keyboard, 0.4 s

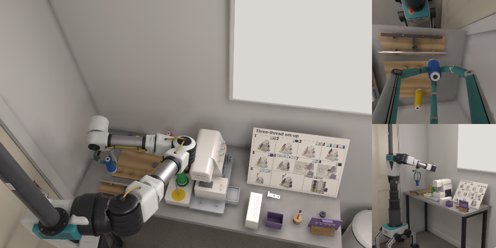R -495 1347 909, -12 99 7, -74 -13 66, 28, tips 0 -20 199, 19 13 199, -16 9 198. Base. Camera 2281, -7 77 64, 100 9 0

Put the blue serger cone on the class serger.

> d102 r37 w27 e13 x15 index 0 -1 0 middle -1 1 0
